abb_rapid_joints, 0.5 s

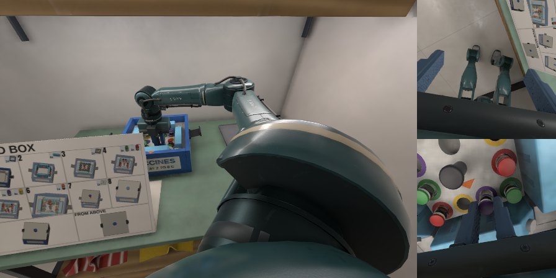R joints 88 60 -94 83 -91 85 80, 502 -394 895, -1 -1 -100, -84 -54 1, 19. L joints 114 22 -78 76 108 -115 60, 469 103 1190, 0 0 -100, 0 -100 0, 110. Torso joints 368. Base. Head -59 38. Camera 74 -74 1309, 41 -68 -61, -86 -51 0
T_ROB_R: MoveAbsJ [87.5,60.3,-93.7,82.8,-90.8,84.6,79.6], vmax, fine, tool0;
T_ROB_R: g_MoveTo 19.2;
T_ROB_L: MoveAbsJ [113.7,22.0,-77.9,75.6,107.8,-114.9,60.0], vmax, fine, tool0;
T_ROB_L: g_MoveTo 110.0;
Set_torso [368.3];
Set_base [0.0,0.0,0.0];
Set_head [-59.1,37.8];

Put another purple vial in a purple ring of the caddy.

T_ROB_R: MoveAbsJ [86.8,60.2,-93.9,82.6,-91.1,83.7,79.6], vmax, fine, tool0;
T_ROB_R: g_MoveTo 34.2;
Set_base [0.0,0.1,0.0];
